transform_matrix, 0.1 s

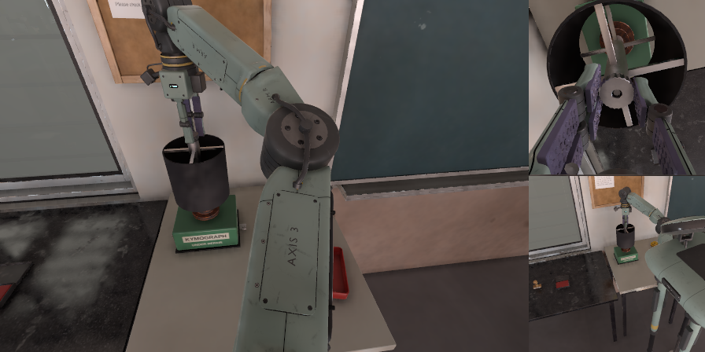R 811 -23 347, 0 -1 -100, -91 41 0, 29. Base. Camera 239 -26 614, 77 -24 -59, -30 -95 0
matrix: -0.412 -0.911 -0.002 0.811 -0.911 0.412 -0.005 -0.023 0.005 -0.001 -1.000 0.347; gripper: 0.029
base: 0.000 0.000 0.000

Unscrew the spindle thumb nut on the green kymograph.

matrix: 0.067 -0.998 0.001 0.813 -0.998 -0.067 -0.001 -0.022 0.002 -0.001 -1.000 0.348; gripper: 0.020
